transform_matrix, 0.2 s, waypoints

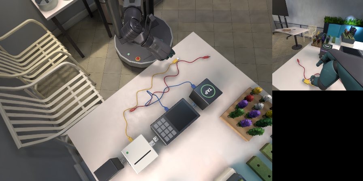R 650 -169 171, -12 53 -84, 98 22 1, 17, tips 15 23 122, 15 72 123, 7 36 87, -9 31 78, -18 32 70. Base. Camera 1008 -469 906, -34 8 -94, 49 87 -10
matrix: -0.189 0.975 -0.115 0.650 0.819 0.221 0.529 -0.169 0.542 0.006 -0.841 0.171; gripper: 0.017; thumb: 0.015 0.023 0.122; index: 0.015 0.072 0.123; middle: 0.007 0.036 0.087; ring: -0.009 0.031 0.078; little: -0.018 0.032 0.070
base: 0.000 0.000 0.000

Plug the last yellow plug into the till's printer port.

matrix: -0.192 0.974 -0.118 0.650 0.817 0.225 0.530 -0.170 0.543 0.006 -0.840 0.171; gripper: 0.016; thumb: 0.014 0.023 0.122; middle: 0.007 0.037 0.087; little: -0.018 0.032 0.071
base: -0.006 0.014 0.000
